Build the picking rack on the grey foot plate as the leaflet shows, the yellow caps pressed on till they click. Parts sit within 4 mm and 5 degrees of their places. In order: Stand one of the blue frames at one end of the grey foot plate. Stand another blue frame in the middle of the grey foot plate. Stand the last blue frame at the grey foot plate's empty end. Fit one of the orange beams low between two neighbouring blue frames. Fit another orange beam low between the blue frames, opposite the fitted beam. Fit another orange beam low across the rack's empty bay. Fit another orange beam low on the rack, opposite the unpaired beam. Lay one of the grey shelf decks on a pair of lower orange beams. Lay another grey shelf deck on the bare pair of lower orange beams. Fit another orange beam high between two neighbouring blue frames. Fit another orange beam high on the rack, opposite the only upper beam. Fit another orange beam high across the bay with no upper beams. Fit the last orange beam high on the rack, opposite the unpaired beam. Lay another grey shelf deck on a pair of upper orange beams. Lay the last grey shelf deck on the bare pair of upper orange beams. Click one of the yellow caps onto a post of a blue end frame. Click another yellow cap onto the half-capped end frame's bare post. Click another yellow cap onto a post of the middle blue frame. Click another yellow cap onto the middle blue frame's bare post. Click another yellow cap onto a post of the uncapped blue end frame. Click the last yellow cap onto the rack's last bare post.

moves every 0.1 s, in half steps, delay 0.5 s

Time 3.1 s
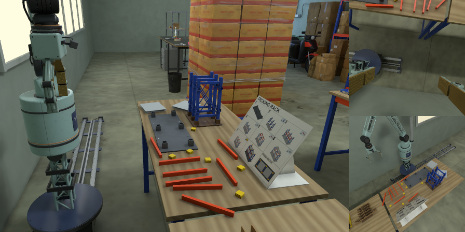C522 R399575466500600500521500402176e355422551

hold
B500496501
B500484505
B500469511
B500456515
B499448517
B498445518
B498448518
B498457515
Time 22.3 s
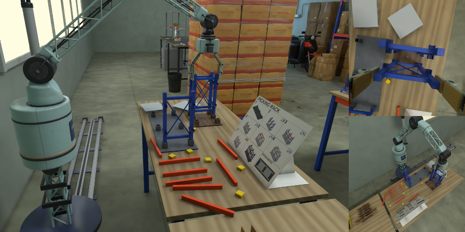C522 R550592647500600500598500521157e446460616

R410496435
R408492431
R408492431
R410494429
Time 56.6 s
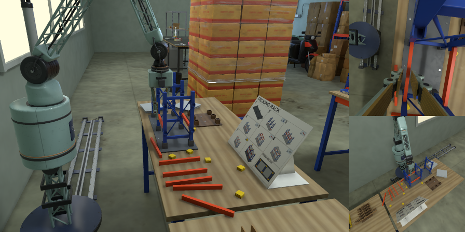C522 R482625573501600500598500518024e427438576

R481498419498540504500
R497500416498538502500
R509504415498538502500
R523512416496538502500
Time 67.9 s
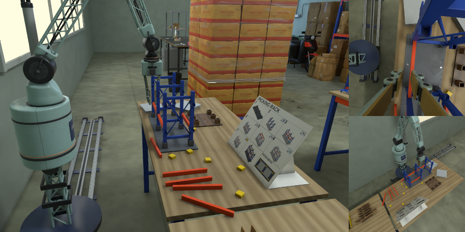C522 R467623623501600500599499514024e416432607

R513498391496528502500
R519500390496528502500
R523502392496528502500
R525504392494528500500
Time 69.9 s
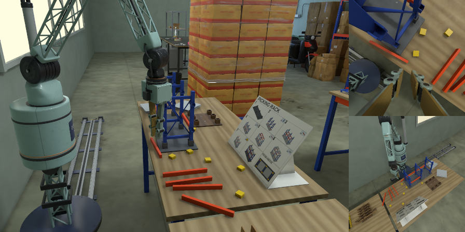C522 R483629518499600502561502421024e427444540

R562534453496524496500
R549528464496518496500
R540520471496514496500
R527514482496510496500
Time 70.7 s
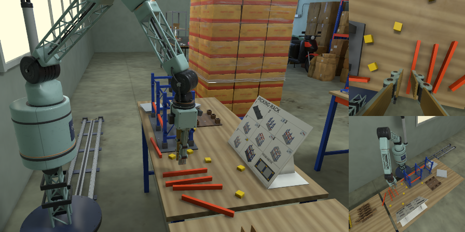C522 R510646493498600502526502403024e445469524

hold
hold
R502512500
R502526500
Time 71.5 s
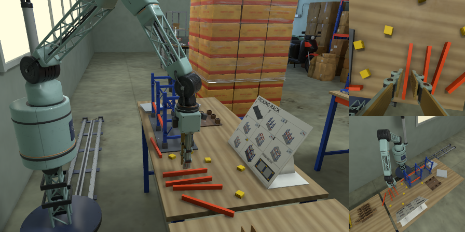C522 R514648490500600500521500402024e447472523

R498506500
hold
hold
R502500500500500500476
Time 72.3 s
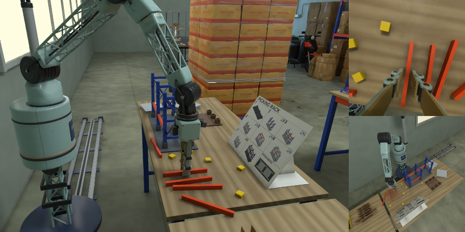C522 R514657490500600500521500402024e451477521

hold
hold
hold
R500486500
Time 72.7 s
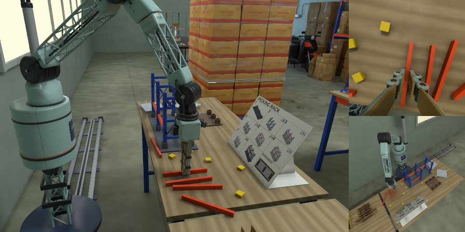C522 R514657490500600500521500402011e451478521

R502470502
R511452509500504500500
R524444520500508500500
R543446539500514502500
R561450555500522502500
R572460566500526502500
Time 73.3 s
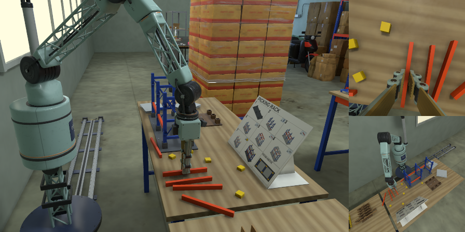C522 R514655490500600500521500402011e450477521

R574462570500526500500
R574464572500526498500
R572466574502526498500
R571466576502526498500
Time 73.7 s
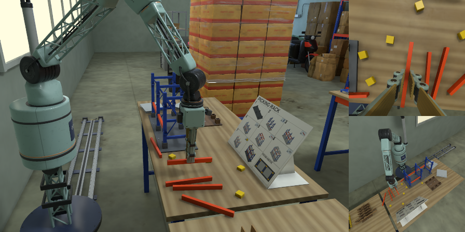C522 R521644496500600500513500401011e448471526

R567466579502526498500
R559466583502528498500
R554468588502530496500
R542470595502530498500
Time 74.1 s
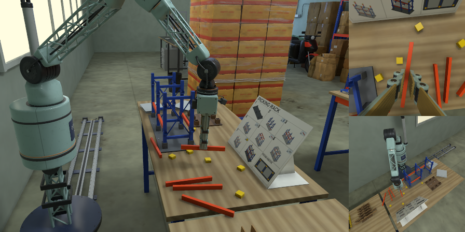C522 R536635511499600499493499400011e453472538

R528472600502530498500
R513476603500528498500
R499478606502528498500
R489480607502528500500
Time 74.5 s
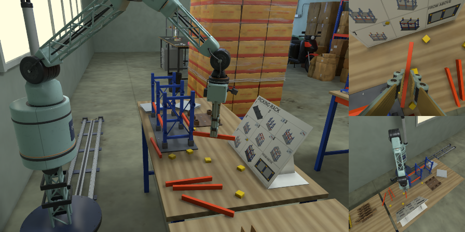C522 R550628528499600500472499404011e458473549

R481482604502526502500
R476486602502526502500
R470486603502526502500
R466488603502526502500
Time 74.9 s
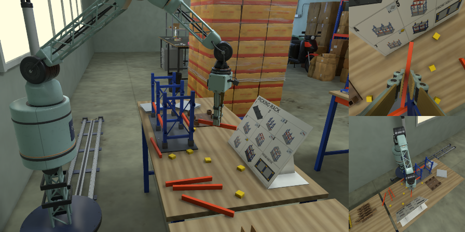C522 R555623550500600499452499412011e459471562

R462488603502524502500
R460490602504524502500
R460494600504526502500
R456496598502526502500
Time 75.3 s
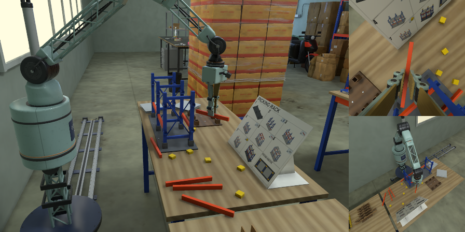C522 R551619572501600499435499424011e456466575

R454498598502526502500
R450504595502526502500
R445510591502526502500
R441518585502524502500
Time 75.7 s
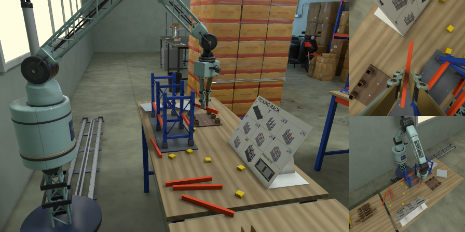C522 R543617594501600499422500438011e451460587

R440524579502524502500
R443528567502522502500
R450528554504520502500
R459526540504514502500
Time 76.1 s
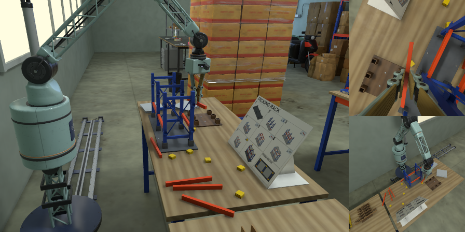C522 R533617615501600499411500455011e445455599

R468522529502510502500
R480516520502508502500
R487510511
hold
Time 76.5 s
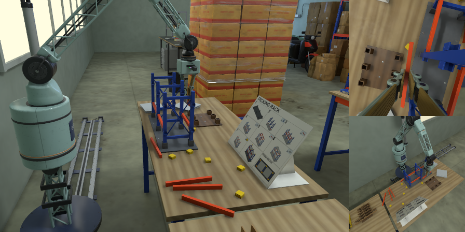C522 R520623631501600499404500471011e441453610

hold
hold
R490500499500502500500
R482500496
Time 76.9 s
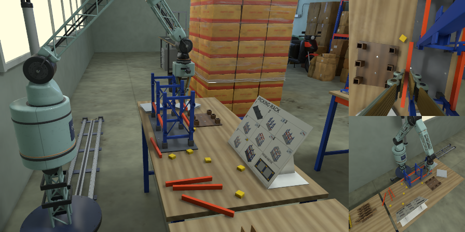C522 R514627637500600500402500479011e440453614

R475500494
R475500494
R475502494
R478504496
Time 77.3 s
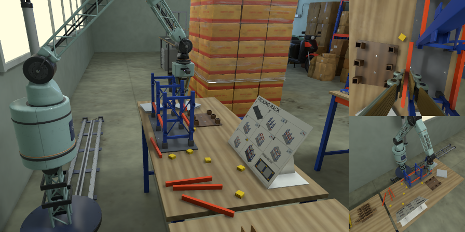C522 R514627637500600500402500479011e440453614

R486512497
R496520500
R500520500
R500516500
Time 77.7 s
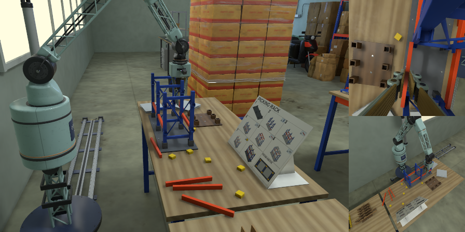C522 R509628636501600500402501479011e438451614

R500508500500500500500
hold
hold
hold
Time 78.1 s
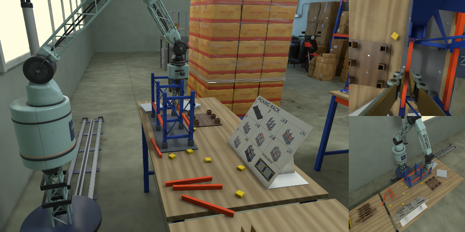C522 R506631635500600500402500479011e438451614

R500500500500500500513
hold
hold
hold
hold
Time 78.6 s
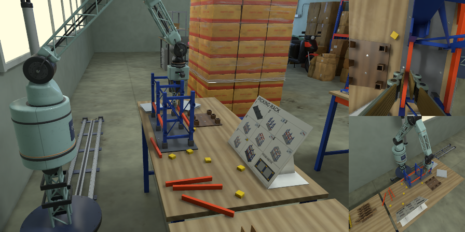C522 R506632635500600500402500479011e439453614

hold
hold
hold
R500486500
R502470502
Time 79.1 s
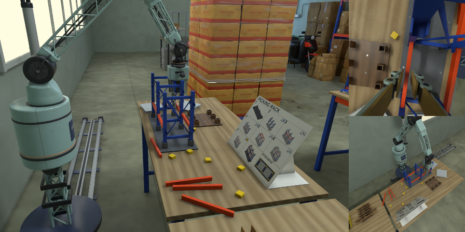C522 R506632635500600500402500479024e439453614

R511456511
R522456524500498500500
R542466549500494500500
R556476568500492500500
R561492577498492500500
R553500578500492500500
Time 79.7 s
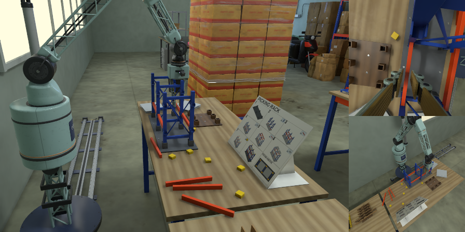C522 R507629635500600500402500479024e438451614

R538504571
R523510564502494498517
R511512561
R505514566502496498539
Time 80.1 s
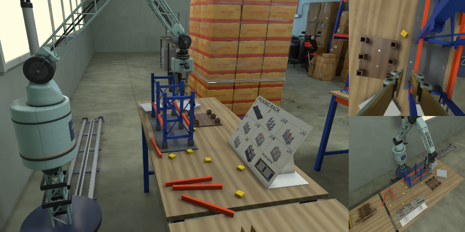C522 R515621644500600500403500476024e437452618

R496518575502494498500
R485524582502494498537
R473528583502494498500
R466528577502494498536
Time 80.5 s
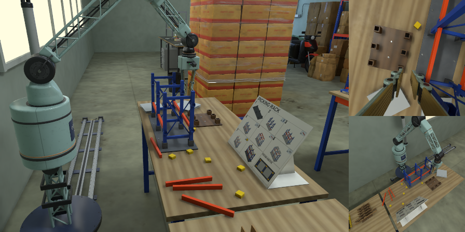C522 R523622659499600499404499471025e441459627

R455528566
R444530555502496500536
R433530542
R426530532502496500536
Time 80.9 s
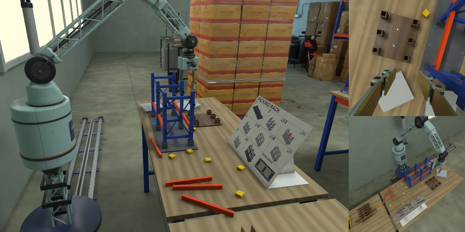C522 R522626675499600499405499468074e442464636

R418530523
R413528517502500502526
R417526511502500502500
R420526509
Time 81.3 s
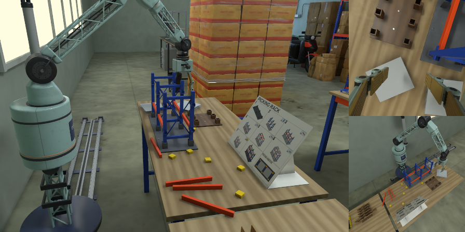C522 R513632690500600499406500465119e439467646

R414530507
R410532507
R416532507
R428528504
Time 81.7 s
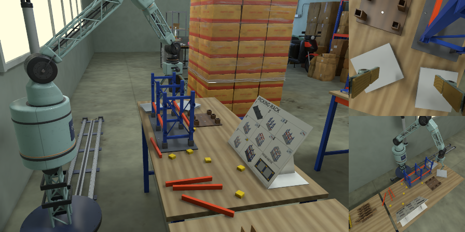C522 R496638695501600499407501463164e432464652

R440524503
R454518502
R470512502
R482508502
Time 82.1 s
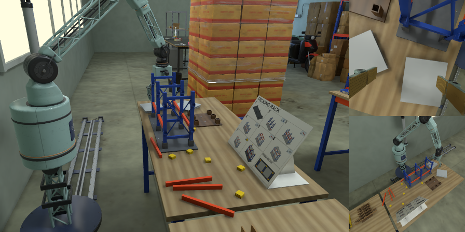C522 R478645697501600500407501463168e426461657

R492502501
hold
hold
hold
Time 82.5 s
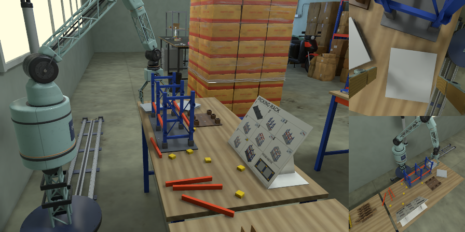C522 R465650698501600500407501463168e422461661

R500512500
R498522502
R498532502
R498530502
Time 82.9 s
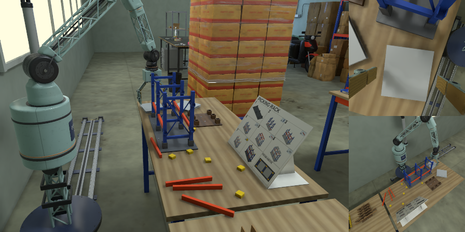C522 R462651698501600500407501463168e421461662

R500524502
R500514500
R500506500
hold
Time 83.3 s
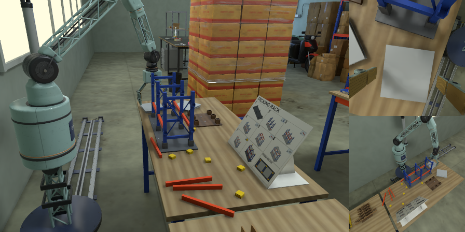C522 R462653698500600500407500463168e422463663

R500500500
R500500498500500500472
hold
R500500500
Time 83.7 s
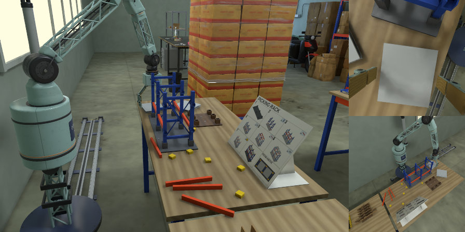C522 R462658698500600500407500463168e425467665

hold
hold
hold
hold
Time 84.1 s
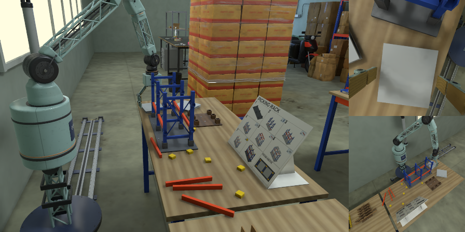C522 R462658698500600500407500463165e425467665

hold
R500486500
R500466500
R502438500500502500500
R504416498500504500500
R506398496498506502500
R508388495498508502500
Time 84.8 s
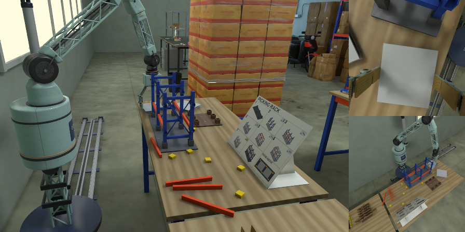C522 R462658698500600500407500463151e425467665

R508386495498508502500
R508386495500508502500
R509388493498510500500
R511388491498510502500
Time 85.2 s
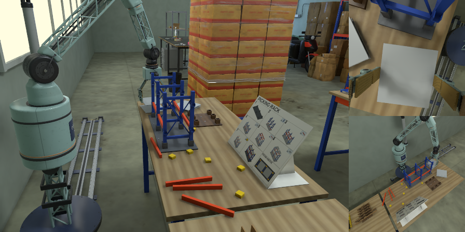C522 R462644698501600501406501465151e420458661

R511388491498508502500
R511388487498508502500
R512390481498510500500
R516392473498508500500
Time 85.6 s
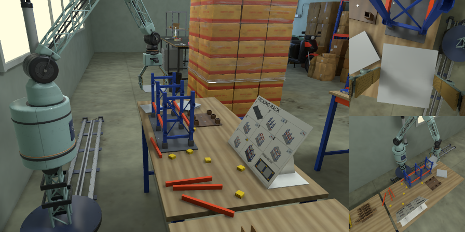C522 R464620697501600501404501471151e409444650

R521398458498508502500
R527408444498506502500
R532426425
R535444411498502500500
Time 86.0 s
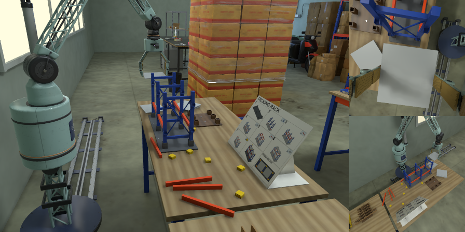C522 R466596694500600501403501477151e400433639

R536462401
R538476397498500500500
R539488392496498500500
R539498390
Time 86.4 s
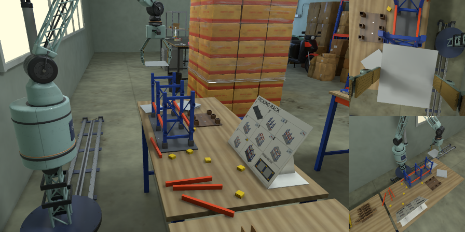C522 R471575684500600501402501482151e392425628

R535514393496498498500
R534532397496498498500
R531556411496498498500
R526574430496498498500
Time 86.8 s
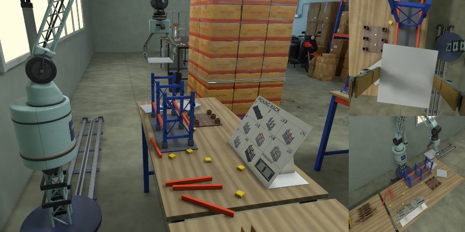C522 R478568663500600502402500482151e390421615

R516582452496498498500
R510580471
R505568486
R503554492
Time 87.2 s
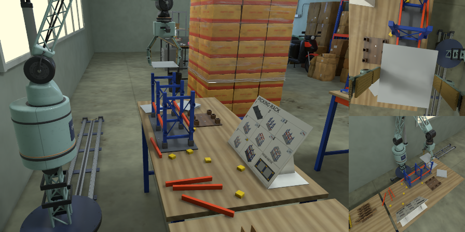C522 R486572641500600502402500480151e394420606

R500536496
R500522498
R500510500
hold
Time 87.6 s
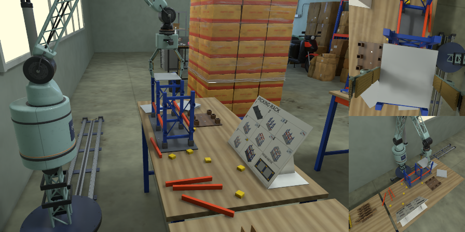C522 R489588632499600501402499479151e404425605

hold
hold
R500508500
R500520500
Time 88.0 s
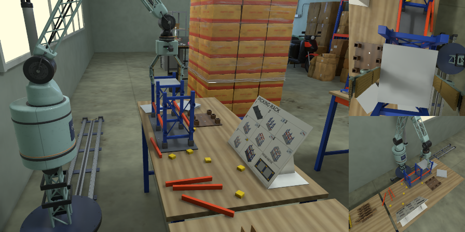C522 R489596631500600500402500479151e409428606

R500530500
R500534498
R500538498
R500542500
R500556500
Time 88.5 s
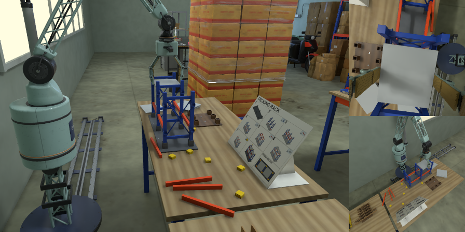C522 R489597632500600500402500479151e410428606

R500570500
R500576500
R498570500
R498556500
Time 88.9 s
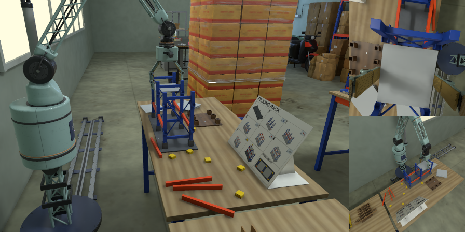C522 R489605631500600500402500479151e414431607

R500542500
R500530500
R502524500
R500520500
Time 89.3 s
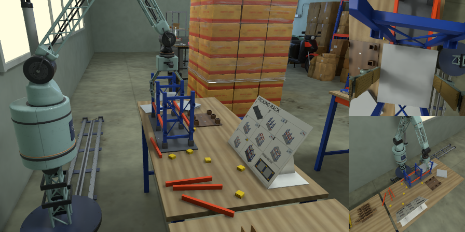C522 R489620631499600500402499479151e423438610

R498520500
R498518500
R500514500
R500508500
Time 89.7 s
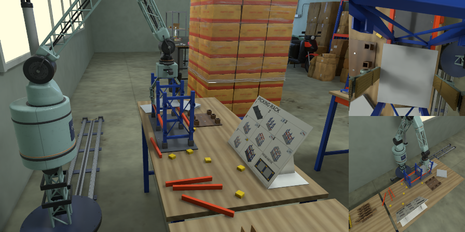C522 R489629631500600500402500479151e429443612

R500502500
hold
hold
R500500500500500500517
